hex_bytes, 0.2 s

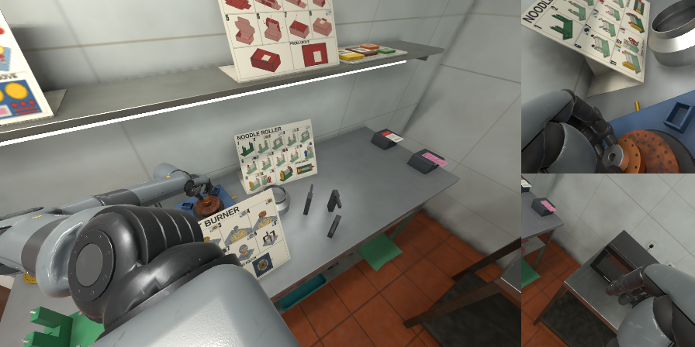R 567 182 -84, 0 100 0, 81 0 58, 96, tips 17 -13 122, 29 106 123, 6 107 125, -18 107 121. L -241 652 563, -1 100 0, -53 0 -85, 17, tips 15 -30 123, 25 -66 124, 6 -61 124, -14 -42 56. Base. Head 54 43. Camera 768, 0 68 73, 100 0 0

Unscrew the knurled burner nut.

8008008008008008000008008008008008008008008008008008008007F181C7FA7FE802835F9A7C391588680477C82D80077E846800800800800800800800800
